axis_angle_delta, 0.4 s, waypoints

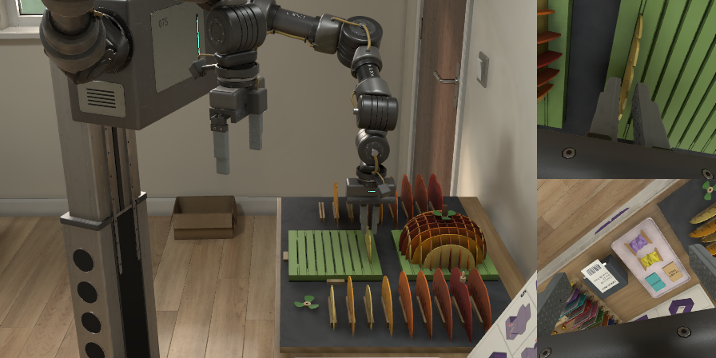R 454 -355 448, 0 0 -100, 0 100 0, 110. L 530 149 94, 0 1 -100, -92 -40 0, 13. Base. Camera 984 -1385 888, -39 84 -39, 91 42 -2

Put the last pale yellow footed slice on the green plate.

right position: 0.0 0.0 0.0
left position: -2.6 4.7 4.0; gripper: 2.6
base: 0.0 0.0 0.0
